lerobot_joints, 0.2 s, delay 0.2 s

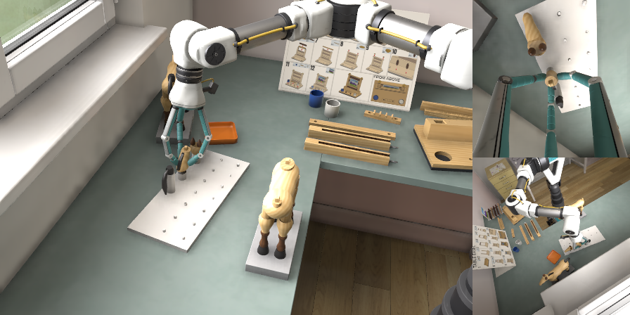R joints 97 39 -94 87 96 -76 -74, 701 -175 805, 3 19 -98, -51 85 15, 22, tips 0 -17 198, 16 10 199, -14 8 198. Torso joints 247. Base. Camera 366 727 1535, 17 -78 -60, -97 -25 5
{"j1.pos": 97.0, "j2.pos": 39.5, "j3.pos": -93.9, "j4.pos": 87.2, "j5.pos": 95.6, "j6.pos": -76.5, "j7.pos": -73.9, "grip.pos": 12, "thumb_x.pos": 0.0, "thumb_y.pos": -16.9, "thumb_z.pos": 198.4, "index_x.pos": 16.2, "index_y.pos": 10.1, "index_z.pos": 198.7, "middle_x.pos": -14.0, "middle_y.pos": 7.8, "middle_z.pos": 198.1, "t1.pos": 247.3, "forward.pos": 0.0, "left.pos": 0.0, "turn_left.pos": 0.0}

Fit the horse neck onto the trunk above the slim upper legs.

{"j1.pos": 101.6, "j2.pos": 45.7, "j3.pos": -91.3, "j4.pos": 102.2, "j5.pos": 98.4, "j6.pos": -80.4, "j7.pos": -67.1, "grip.pos": 4, "thumb_x.pos": 0.0, "thumb_y.pos": -2.1, "thumb_z.pos": 193.4, "index_x.pos": -2.9, "index_y.pos": -3.6, "index_z.pos": 190.7, "middle_x.pos": 2.3, "middle_y.pos": -1.0, "middle_z.pos": 191.4, "t1.pos": 247.8, "forward.pos": 0.1, "left.pos": 0.1, "turn_left.pos": 0.0}
